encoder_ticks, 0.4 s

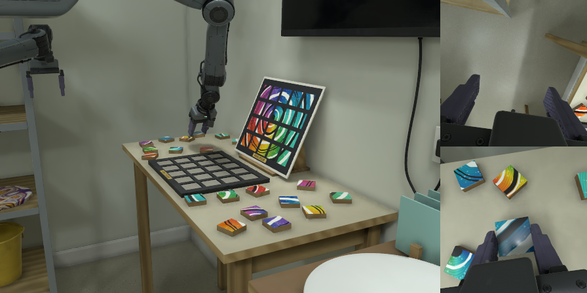R joints -28 72 -22 78 -5 6 69, 337 -616 866, 57 3 -82, 6 -100 0, 49. L joints 27 -12 -48 81 35 -111 14, 457 -78 1040, 0 0 -100, 0 -100 0, 94. Torso joints 684. Base. Camera -1185 -17 1246, 88 -40 -26, -42 -91 -1
1732,2862,1799,2932,1994,2113,2838,49,2354,1913,1507,2969,2450,781,2209,94,684,0,0,2048

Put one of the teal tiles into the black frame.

1443,2952,1798,3028,2275,2100,2939,44,2354,1913,1506,2969,2450,781,2209,94,684,0,0,2048
